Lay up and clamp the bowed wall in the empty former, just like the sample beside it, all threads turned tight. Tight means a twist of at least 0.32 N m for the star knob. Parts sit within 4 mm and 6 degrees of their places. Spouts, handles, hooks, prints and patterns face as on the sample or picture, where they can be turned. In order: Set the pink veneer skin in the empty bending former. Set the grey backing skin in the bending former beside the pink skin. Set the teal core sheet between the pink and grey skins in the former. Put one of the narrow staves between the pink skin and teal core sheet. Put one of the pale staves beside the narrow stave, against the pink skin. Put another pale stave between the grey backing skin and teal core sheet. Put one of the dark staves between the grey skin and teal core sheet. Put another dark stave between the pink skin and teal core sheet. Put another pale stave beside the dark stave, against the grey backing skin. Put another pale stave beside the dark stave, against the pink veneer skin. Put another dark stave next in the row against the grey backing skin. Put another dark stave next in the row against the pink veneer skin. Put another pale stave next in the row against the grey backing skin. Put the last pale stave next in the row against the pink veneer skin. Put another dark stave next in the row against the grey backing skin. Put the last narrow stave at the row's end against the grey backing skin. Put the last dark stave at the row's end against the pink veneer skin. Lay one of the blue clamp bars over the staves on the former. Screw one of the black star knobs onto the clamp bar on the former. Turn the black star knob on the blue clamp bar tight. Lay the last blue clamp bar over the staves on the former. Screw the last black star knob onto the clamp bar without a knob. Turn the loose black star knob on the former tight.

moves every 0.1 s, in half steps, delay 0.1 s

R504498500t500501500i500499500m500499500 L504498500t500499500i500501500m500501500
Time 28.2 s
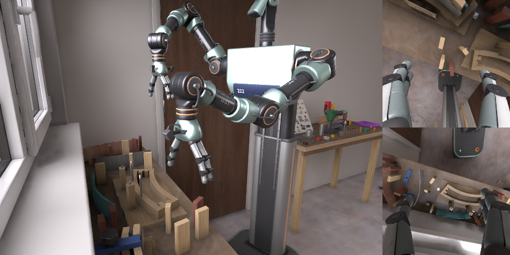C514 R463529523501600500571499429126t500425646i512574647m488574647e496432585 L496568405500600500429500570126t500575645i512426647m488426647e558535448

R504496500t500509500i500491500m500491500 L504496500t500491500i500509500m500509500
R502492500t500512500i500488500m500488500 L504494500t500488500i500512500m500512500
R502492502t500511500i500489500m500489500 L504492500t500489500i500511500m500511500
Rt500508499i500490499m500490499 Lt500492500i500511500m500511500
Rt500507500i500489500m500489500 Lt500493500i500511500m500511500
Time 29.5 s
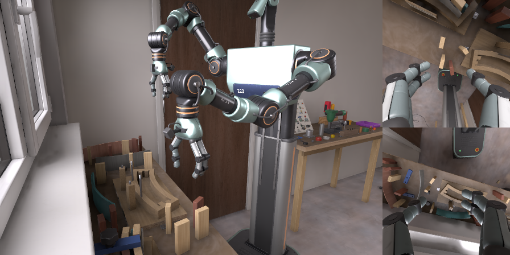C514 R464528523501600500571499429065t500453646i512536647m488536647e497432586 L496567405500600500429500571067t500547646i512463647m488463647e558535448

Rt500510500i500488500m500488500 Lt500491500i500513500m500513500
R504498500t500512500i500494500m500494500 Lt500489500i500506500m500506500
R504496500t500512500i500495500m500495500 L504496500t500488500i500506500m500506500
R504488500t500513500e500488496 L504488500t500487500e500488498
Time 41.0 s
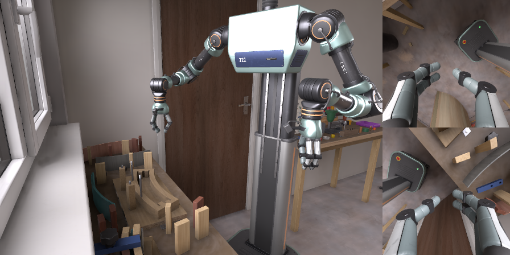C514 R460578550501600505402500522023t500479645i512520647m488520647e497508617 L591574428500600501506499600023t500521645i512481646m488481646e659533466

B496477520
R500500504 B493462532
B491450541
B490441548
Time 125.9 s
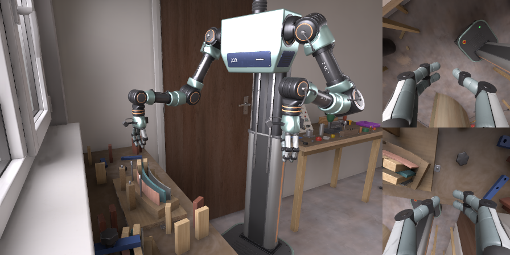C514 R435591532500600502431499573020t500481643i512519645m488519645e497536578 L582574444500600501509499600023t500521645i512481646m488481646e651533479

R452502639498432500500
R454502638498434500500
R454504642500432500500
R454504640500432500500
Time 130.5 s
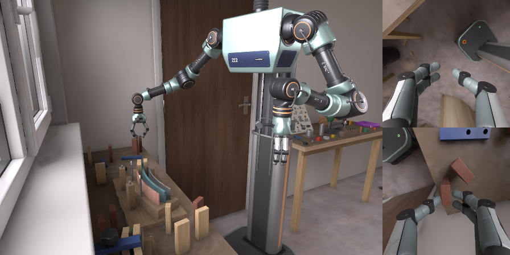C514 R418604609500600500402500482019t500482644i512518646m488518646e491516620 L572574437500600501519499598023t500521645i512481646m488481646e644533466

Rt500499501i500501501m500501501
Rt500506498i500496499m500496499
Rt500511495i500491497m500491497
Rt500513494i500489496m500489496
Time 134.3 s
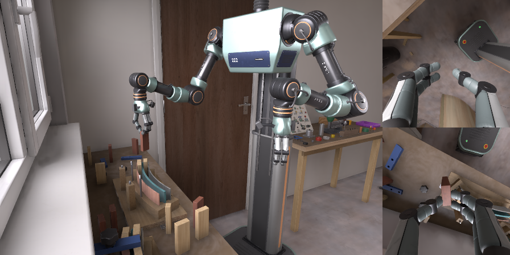C514 R442571516502600499585498447011t500486644i512515645m488515645e502534566 L572574437500600501519499598023t500521645i512481646m488481646e644533467

R533496378498406500500
R531498388500414500500
R528502401500422500500
R520510433500446500500
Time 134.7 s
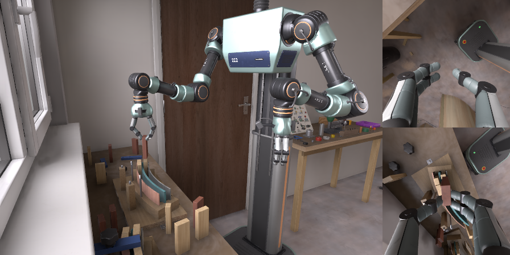C514 R449571492503600501600497508011t500486644i512515645m488515645e506529544 L572574437500600501519499598023t500521645i512481646m488481646e644533467

R510514461498468500500
R505510486498486500500
R502502500
hold
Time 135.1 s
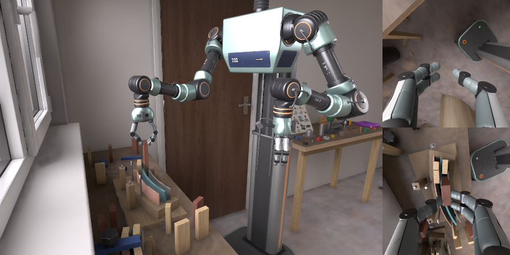C514 R451573484503600501596497529011t500486644i512515645m488515645e507525537 L572574437500600501519499598023t500521645i512481646m488481646e644533466

hold
hold
hold
hold
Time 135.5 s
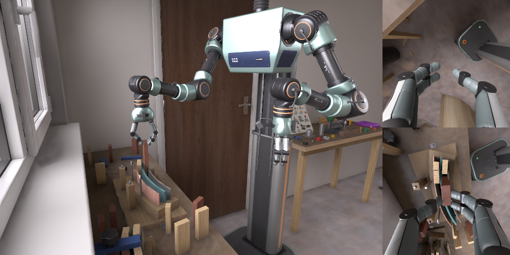C514 R451573484503600501596497529011t500486644i512515645m488515645e507525537 L572574437500600501519499598023t500521645i512481646m488481646e644533466

R500500504
hold
hold
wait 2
R502502500500502500500
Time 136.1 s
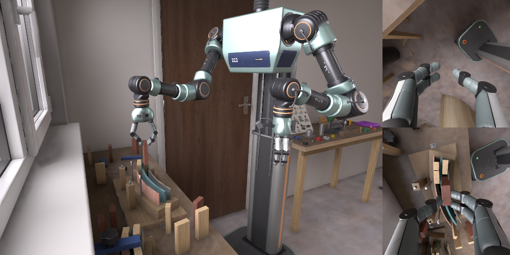C514 R451574484503600501596497528011t500486644i512515645m488515645e507525537 L572574437500600501519499598023t500521645i512481646m488481646e644533466

R500506498500504500500
R500508500
R502510502
R502510502
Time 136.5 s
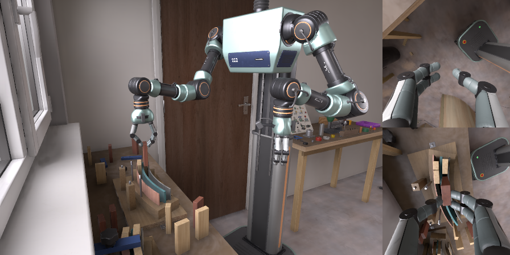C514 R451575483503600501596497527011t500486644i512515645m488515645e507525537 L572574437500600501519499598023t500521645i512481646m488481646e644533466

R502510502
R500510502
R502512504
R500510504
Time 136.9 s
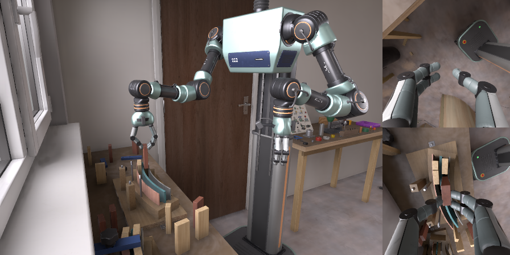C514 R451578483503600501596497527011t500486644i512515645m488515645e507525537 L572574437500600501519499598023t500521645i512481646m488481646e644533466

R500510502
R500508502
R502506502
hold
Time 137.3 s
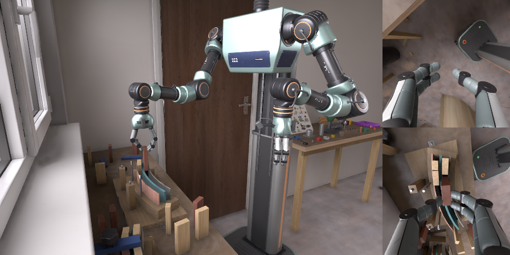C514 R451580483503600501596497527011t500486644i512515645m488515645e507525538 L572574437500600501519499598023t500521645i512481646m488481646e644533466

hold
hold
R502506502
R502518502
R500536504
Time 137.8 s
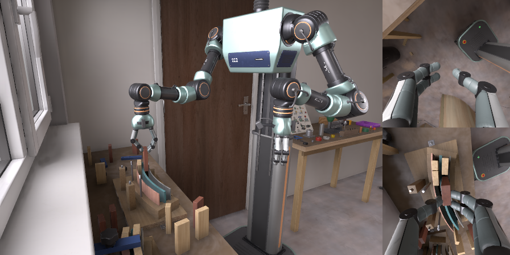C514 R451581483503600501596497527011t500486644i512515645m488515645e507526538 L572574437500600501519499598023t500521645i512481646m488481646e644533466

R500552504
R500562504
R500560502
R500542502
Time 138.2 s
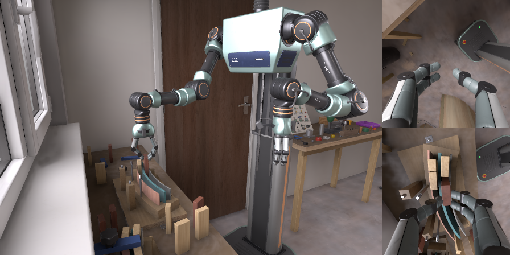C514 R451591484503600501596497527011t500486644i512515645m488515645e506526538 L572574437500600501519499598023t500521645i512481646m488481646e644533466

R502528502
R500514504
R500508506
R500504506
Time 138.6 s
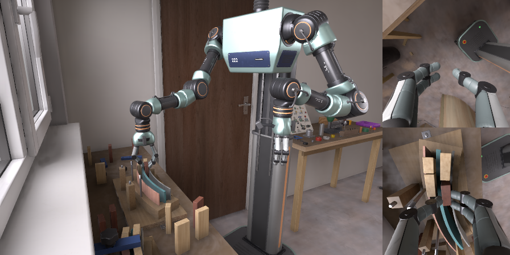C514 R451599484503600501596497527011t500486644i512515645m488515645e505525538 L572574437500600501519499598023t500521645i512481646m488481646e644533466

R502504504
hold
hold
R502502502t500509497i500492497m500491497
Rt500503499i500497499m500497499
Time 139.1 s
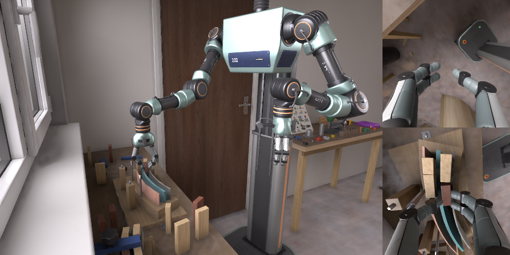C514 R451599484503600501596497527011t500486644i512515645m488515645e505525539 L572574437500600501519499598023t500521645i512481646m488481646e644533466

Rt500499500i500501500m500501500
Rt500499500i500502500m500502500
Ri500501500m500501500
hold
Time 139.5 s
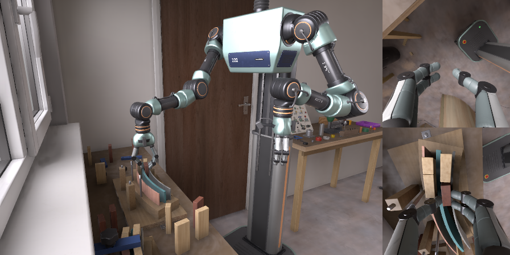C514 R451600484503600501596497527015t500485644i512517646m488517646e505525539 L572574437500600501519499598023t500521645i512481646m488481646e644533466

hold
R500482504t500496500i500503500m500503500
R500466506500502500500
R497454512500508500500m500503500
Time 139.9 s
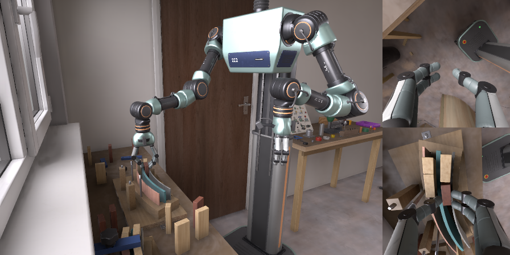C514 R450598484503600501596497527018t500483644i512518646m488518646e505525539 L572574437500600501519499598023t500521645i512481646m488481646e644533466

R494456526500516500500t500497500i500502500
R487470551500532500500t500497501i500502501m500502501
R477488579500550500500t500497501i500502501
R468500608500566500500t500497501i500502501m500502501
